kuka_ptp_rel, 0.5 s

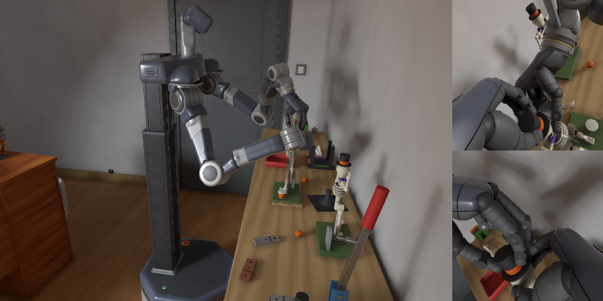R joints 38 40 -31 83 90 -89 13, 496 -112 260, -40 82 -41, 90 44 0, 29, tips 17 23 124, 24 68 125, 7 66 125, -10 43 55, -22 42 51. L joints -10 67 -36 85 35 -100 18, 492 -107 304, 0 0 -100, -75 66 0, 20, tips 19 -30 124, 24 -65 125, 6 -64 125, -11 -43 56, -22 -41 51. Torso joints 602. Base. Camera 433 -1328 648, -16 92 -35, 98 18 1

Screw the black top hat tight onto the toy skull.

R: GRIP(14.0)
L: PTP_REL {A1 0.71, A2 0.05, A3 0.91, A4 -1.08, A5 3.60, A6 1.10, A7 -6.11}
L: GRIP(4.6)
L: SET_thumb({thumb_x -1.1, thumb_y -0.6, thumb_z -0.1})
